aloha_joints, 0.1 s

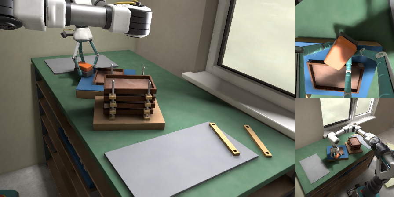R joints 65 81 -61 113 -97 95 -117, 407 -395 862, -4 -7 -100, 84 -54 0, 36, tips 0 -40 199, 5 16 194, -4 16 194. Torso joints 296. Base. Camera -738 -484 1290, 88 -17 -44, -15 -99 8
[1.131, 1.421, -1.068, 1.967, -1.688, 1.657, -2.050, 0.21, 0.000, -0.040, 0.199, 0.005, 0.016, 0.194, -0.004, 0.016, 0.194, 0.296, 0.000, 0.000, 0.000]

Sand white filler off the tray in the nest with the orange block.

[1.122, 1.428, -1.072, 1.972, -1.686, 1.648, -2.068, 0.12, 0.000, -0.004, 0.189, -0.003, -0.011, 0.185, 0.001, -0.002, 0.190, 0.296, 0.000, 0.000, 0.000]
